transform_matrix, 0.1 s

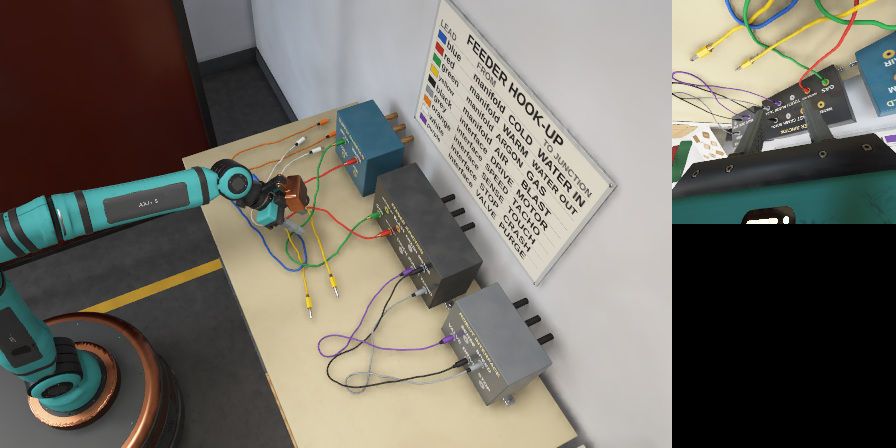R 780 -210 186, 53 -47 -71, 66 75 0, 49. Camera 374 -826 1352, 34 40 -85, 79 -62 3
matrix: -0.530 0.663 0.529 0.780 0.473 0.748 -0.465 -0.210 -0.704 0.003 -0.710 0.186; gripper: 0.049

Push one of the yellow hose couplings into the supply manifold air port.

matrix: -0.321 0.883 0.341 0.790 0.605 0.469 -0.644 -0.230 -0.729 0.000 -0.685 0.164; gripper: 0.031
